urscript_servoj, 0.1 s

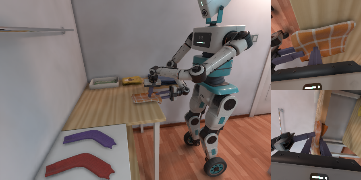R joints 39 14 -118 83 -48 -97 34, 455 -58 786, 100 1 -5, -5 0 -100, 33. L joints 57 8 -72 66 66 -68 -42, 520 -63 799, 6 -37 -93, 100 -5 9, 0. Torso joints 399. Base. Camera 788 983 1322, -13 -91 -40, -98 16 -6
servoj([0.6729, 0.2422, -2.0612, 1.4471, -0.8368, -1.6969, 0.5954]) # right
rq_move(190) # right
servoj([1.0025, 0.1364, -1.2568, 1.1566, 1.1504, -1.1913, -0.7311]) # left
rq_move(255) # left
set_torso([0.399])
set_base([0.000, 0.000, 0.0000])

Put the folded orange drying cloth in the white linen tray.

servoj([0.6694, 0.2398, -2.0610, 1.4384, -0.8380, -1.6942, 0.5997]) # right
rq_move(196) # right
servoj([1.0011, 0.1341, -1.2581, 1.1514, 1.1496, -1.1887, -0.7332]) # left
rq_move(254) # left
